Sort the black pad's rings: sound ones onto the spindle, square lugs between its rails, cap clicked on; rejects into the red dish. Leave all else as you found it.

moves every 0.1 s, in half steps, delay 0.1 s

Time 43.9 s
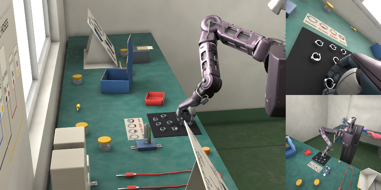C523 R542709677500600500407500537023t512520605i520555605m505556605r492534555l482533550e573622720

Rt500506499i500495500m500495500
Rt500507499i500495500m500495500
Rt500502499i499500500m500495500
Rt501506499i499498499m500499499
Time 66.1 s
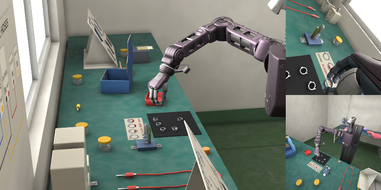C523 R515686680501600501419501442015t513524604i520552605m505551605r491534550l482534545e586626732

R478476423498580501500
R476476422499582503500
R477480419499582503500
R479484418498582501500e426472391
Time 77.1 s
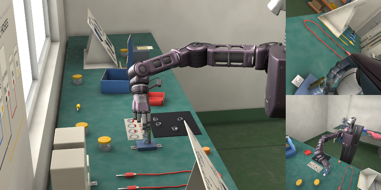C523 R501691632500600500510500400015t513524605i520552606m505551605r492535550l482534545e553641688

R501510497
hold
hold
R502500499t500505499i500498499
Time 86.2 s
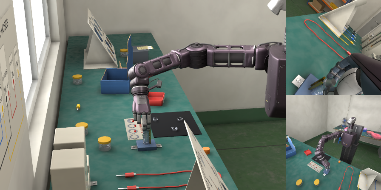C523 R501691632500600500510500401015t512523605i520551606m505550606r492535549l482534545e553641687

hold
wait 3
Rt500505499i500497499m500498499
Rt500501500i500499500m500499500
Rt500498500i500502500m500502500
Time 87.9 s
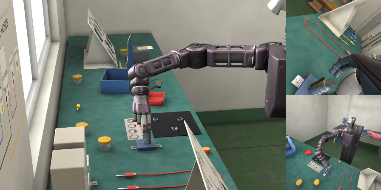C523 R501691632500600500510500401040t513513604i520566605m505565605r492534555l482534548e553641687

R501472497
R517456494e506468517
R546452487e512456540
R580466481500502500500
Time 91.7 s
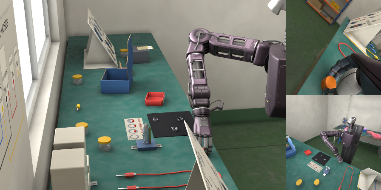C523 R555708619500600500502500400022t513521605i520555605m505555606r492534555l482533550e557630699

Rt501518495i499495498m500492497
Rt501513496i499495498m500494497r500500498
Rt501513496i499493498m500492497r500500498l501500498
Rr500500498
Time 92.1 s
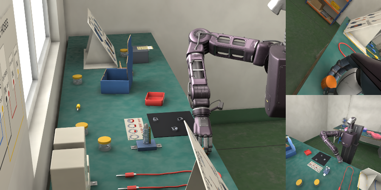C523 R555708619500600500502500400019t513523604i520556605m505554605r492534553l483533548e557630699

Rt501513496r500500498l500500498
Rt501514496r499500498l500500498
R502498499t501515496i499493498r499500498l500500498
R502486499r500500498
R497466499r500501498l500500498
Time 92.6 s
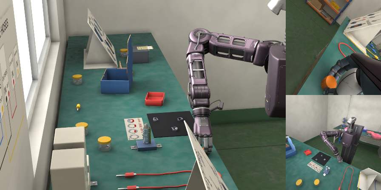C523 R555708619500600500502500400019t513523604i520555605m505554605r491534550l482533545e557630699

R482434502t502516496i499492498m499491497r500501498
R462408507l500501499
R436400513t502516495r500501499l500501499
R418414519
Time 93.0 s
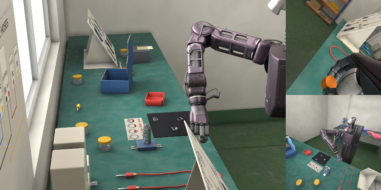C523 R550695620500600500502500400019t513523604i520555605m505553605r492535548l482534544e560624702

R400432524t501518494i498491497r500501499l500501499
R392446524e495518498
R386460525e486516480
R382468526e483518470
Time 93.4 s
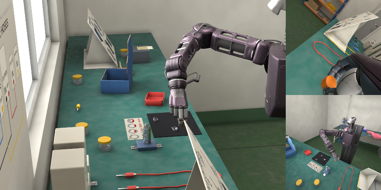C523 R531682625500600500502500400019t513523604i519555605m504553605r492536547l482535543e561626705

R378478527e475526454
R382486528e473526444
R404496522e478522444
R433504514e482514451
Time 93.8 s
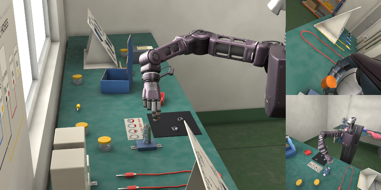C523 R508678631501600500502500400019t513523604i519555605m504553605r492536547l482535543e557630697

R464506507e489512470
hold
hold
hold
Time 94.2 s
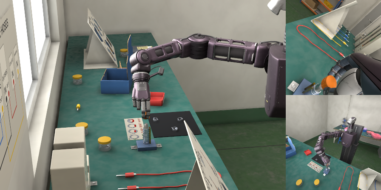C523 R501679633500600500502500400019t513523604i519555605m504553605r492536547l482535543e554633691

R501516496
R500532494
R500538494
R501530496
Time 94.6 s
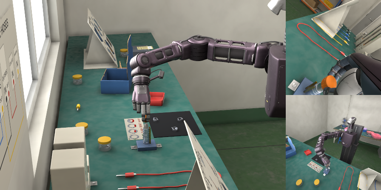C523 R501683632500600500502500400019t513523604i519555605m504553605r492536547l482535543e554634690

R501522497
R502518499
R502514499
R501510497
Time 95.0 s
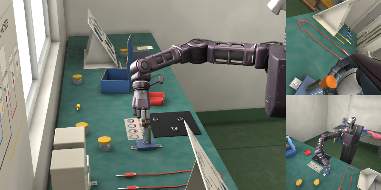C523 R501687632500600500502500400019t513523604i519555605m504553605r492536547l482535543e554637690

R501506497
R501502497
hold
hold
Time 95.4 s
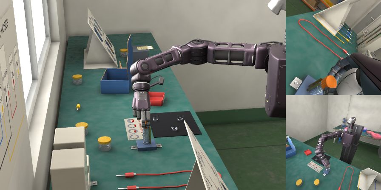C523 R501688632500600500502500400019t513523604i519555605m504553605r492536547l482535543e554638690

R501504497t501526490i499487496m500487494
R501506497t502531486i498484494m500484492
R501510497t503532486i498483494
R501516497
R501522497
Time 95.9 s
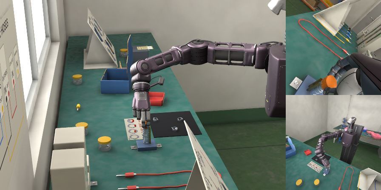C523 R501688632500600500502500400018t512524604i519555605m504553605r492536547l482535543e554638690

R501528497
R499530498
R499534498t504533485i498485495
R500534500
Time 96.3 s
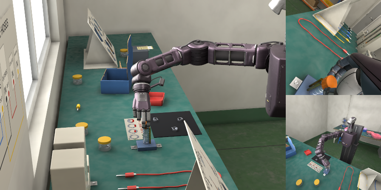C523 R501689632499600499502499400017t512523604i520554605m505552604r492536547l482535543e554639690

hold
R502518499
R502506499
R501500497
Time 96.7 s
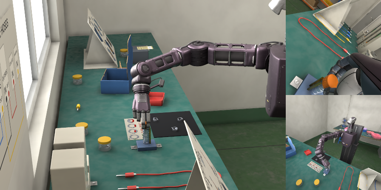C523 R501690632499600499502500400017t512523604i520554605m504551604r492536547l482535543e554640690

R501496497
R503496497
hold
hold
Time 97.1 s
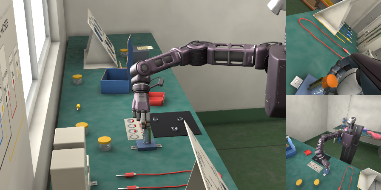C523 R501689633500600500502500400017t512524604i520555605m505551605r492536547l482535543e554640690

R503496497
hold
R503492497
R503490497e502488499
Re499488498
Rm500484491
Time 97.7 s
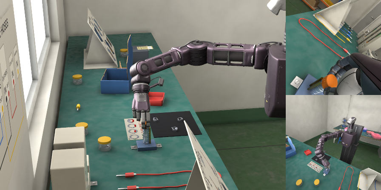C523 R501689633500600500502500400017t512524604i520555605m504552605r492536547l482535543e554639690

hold
hold
hold
Rt501517495i498492498m498491496
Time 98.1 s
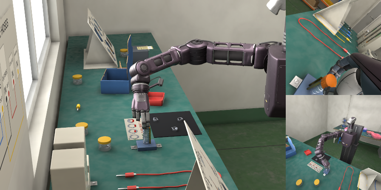C523 R501689632500600500502500400017t513524604i521554605m507552606r492536547l482535543e554638690

R506490498t501500500i499500500m499500500
Rt500498500i500503500m500502500
Rt501497500i500505500m501504500
Rt501495499i500507500m500508499r500500501l500500501
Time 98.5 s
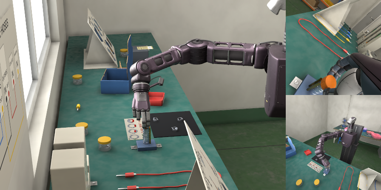C523 R501688632500600500502500400021t512521605i520556605m506554606r492536547l482535543e554638690

Ri500504500m499508499r500497503l500499504
Rt500498500i500501500m499505500r500498505
Rm499501500r500499503l501498504
Rt500501500r500500502
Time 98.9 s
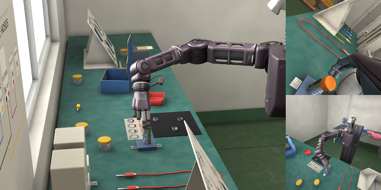C523 R501688632500600500502500400032t513517604i520561605m506562605r492534550l482534546e554638690

Rr500500502l501499502
R502488499t500501500
R502470499r500500502l500500502
R514458516498512501500r500500502
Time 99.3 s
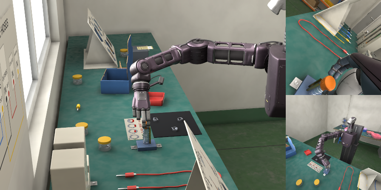C523 R501687632500600500502500400030t513518604i520560605m506561605r492534553l482532548e554638690

R537460544496532501500
R562482575494552502500r500500502e565452636
R575510590492566503500
R582538591494572500500
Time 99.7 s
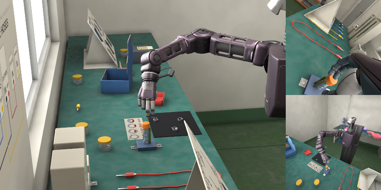C523 R508681642498600498479498402030t513518604i520560605m506561605r492533555l482532550e560631705

R582554585496572499500
R583562581501568496500e573460567
R579566578504564492500e566508563
R564564564505556492500e553548557
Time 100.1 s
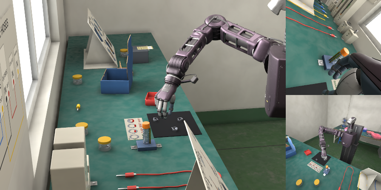C523 R524692659498600498437497423030t513518604i520560605m506561605r492534556l482532550e576622724

R537562544505542496500e531556538
R516544520504524499500e512538517
R503524503502510499500e502520506
Re501506502
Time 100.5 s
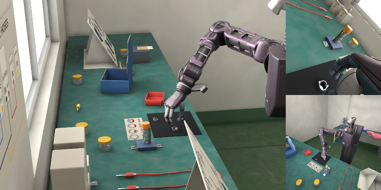C523 R531702667500600500420500440030t513518604i520560605m506561605r492534556l482532550e584630732

hold
hold
R499512496500498500500
R496526495500496500500
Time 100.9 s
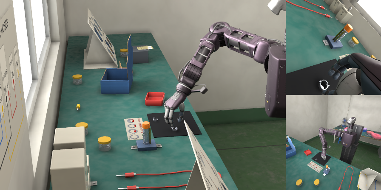C523 R531703667500600500419500441030t513518604i520560605m506561605r492534556l482532550e584631732

R496534495
R497530499
R501520497
hold
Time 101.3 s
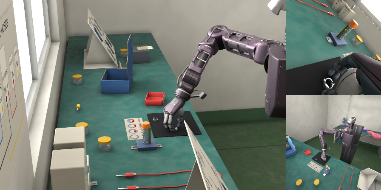C523 R530709667500600500421500439030t513518604i520560605m506561605r492534556l482532550e582635731

Ri499500500
hold
Ri499501500
Rt501505500i500496500m500495500
R500502500
hold
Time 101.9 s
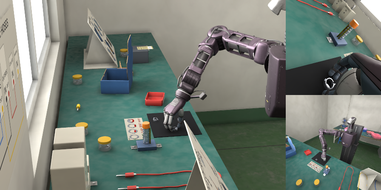C523 R530709667500600500421500439029t512518605i520559605m506559605r492534556l482532550e582635731

Rt501506500i500495500m500495500
Rt500506500i500495500m500495500
Rt500506500i500495500m500495500
R499502498t500508499i500495500m500495500
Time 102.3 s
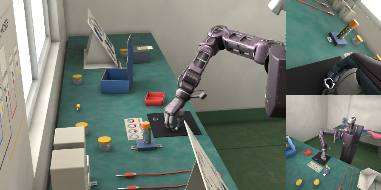C523 R530709667500600500420501439021t512519605i520553605m506553605r492534556l482532550e582635731

Rt500509499i500495500m500495500
Rt500509499i500495500m500495500
Rt501507498i500499499m500499499
Rt501510497i499498498m499498498r500500498l500501499
R501500497l501500498
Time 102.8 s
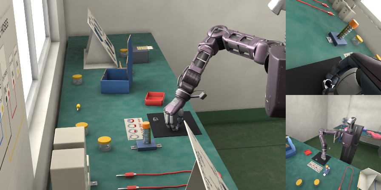C523 R530709667500600500421501439016t512521606i520549606m506549606r492534556l482532550e582635731

R499486498t501511498i499496499m500496499r500500497
R499468504i499495499m500496499l500500498
R494446536501496502500
R489434570501492502500i499494498m500495498r500500498l500500498e557470534
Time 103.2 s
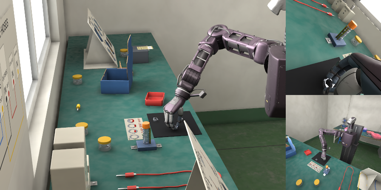C523 R530706667500600500421500439015t513523605i520551605m505550606r492533553l483533548e582634731

R483438600500490500500e574492545
R482454613499490498500
R480468620500490500500
R478476621502488499500i499495499r500501499l500501499
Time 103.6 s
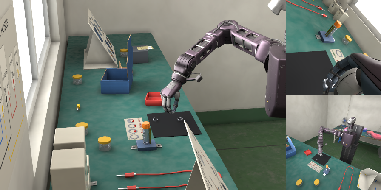C523 R528695684500600500424500435015t512523605i520550605m506549605r492533551l482533546e594631738

R481482622502488499500
R479488623502488499500
R479494625501488502500
R479500625501488502500e486514497
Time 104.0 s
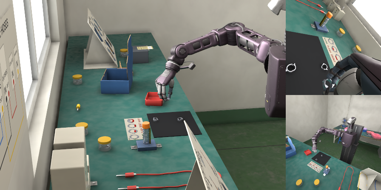C523 R524692708501600500429501430015t512523605i520550606m506549605r492534550l482534545e601634742

R479508625501488502500e473516491
R479518616502490499500e457520482
R483528589502492499500e456524480
R490532555
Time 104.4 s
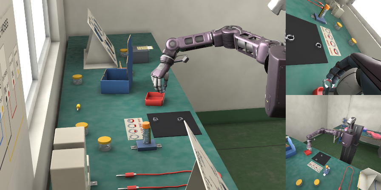C523 R520693732500600499434500425015t512523605i520550606m506549605r492534550l482534545e597638740

R496522525503498501500
hold
hold
hold
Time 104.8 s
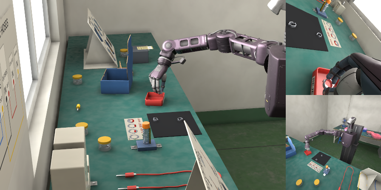C523 R518698740500600500436500423015t512523605i520550606m506549605r492534550l482534545e592641738

R502500499
R497504499
R493514498
R490524497
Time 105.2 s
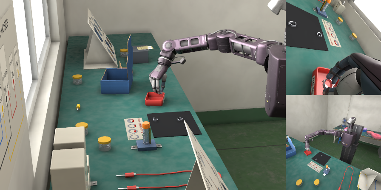C523 R518698740500600500436500423015t512523605i520550606m506549605r492534550l482534545e592641738

R493534498
R497532499
R501526497
R501514497
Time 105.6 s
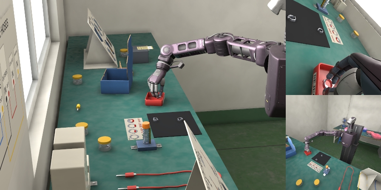C523 R516704740500600500436500423015t512523605i520550606m506549605r492534550l482534545e589644736

hold
hold
hold
Rt500505499i500497499m500498499
Rt500501500i500499500m500499500
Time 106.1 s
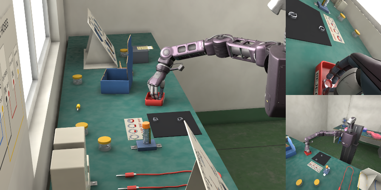C523 R516706740500600500436500423015t512523605i520550606m506549605r492534550l482534545e589645736

Rt500498500i500502500m500502500
R501494497t500496500i500505500m500504500
R501476497t500492499i500511499m500512499r500500501l500500501
R505456492t500494499r500500503l500500502
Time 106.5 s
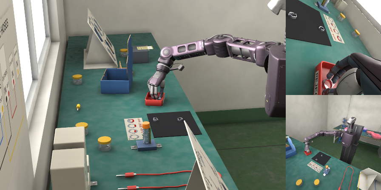C523 R516705740500600500436500423021t512519605i520553606m506552606r492534550l482534545e589645736

R519438459500498500500t500499500i500506500m500507500l500500503
R535434421500496500500t500502500r499500503
R549450389500494500500i500499500e569460530
R557472375500494500500t500502500m499499500r500500502l500500501e559468523
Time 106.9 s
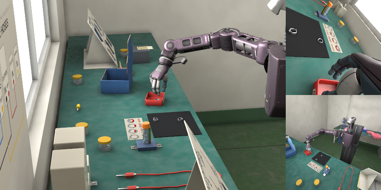C523 R520694730500600501437500422032t512517605i520561606m506561605r492534554l482534548e596640739

R558494368499494498500l500500501
R558508368497494499500
R557524371497494499500
R555538378498494501500l500499501
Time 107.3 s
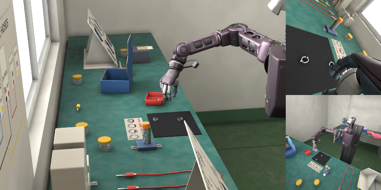C523 R531693706500600501440501420030t512518605i520560605m505560605r492534555l482534549e605635743

R542548406
R526546442500496500500e483504494
R512532474499498498500
hold
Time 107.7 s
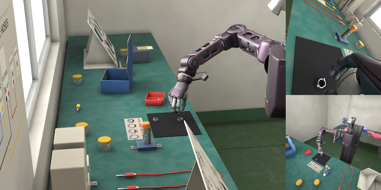C523 R538702690500600501442501418030t512518605i520560605m505560605r492534555l482533550e603636743

hold
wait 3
R499500498
R497500499
hold
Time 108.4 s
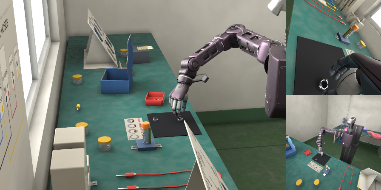C523 R538703690500600500442500418030t512518605i520560605m505560605r492534555l482533550e603636742

hold
hold
R500512494
R497526491501502502500
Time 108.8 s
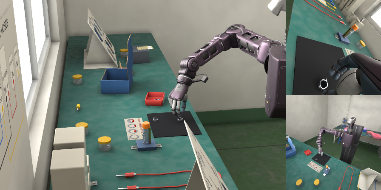C523 R538703690500600500442500418030t512518605i520560605m505560605r492534555l482533550e602636742

R497534492
R501532496
R501520497
R501508497
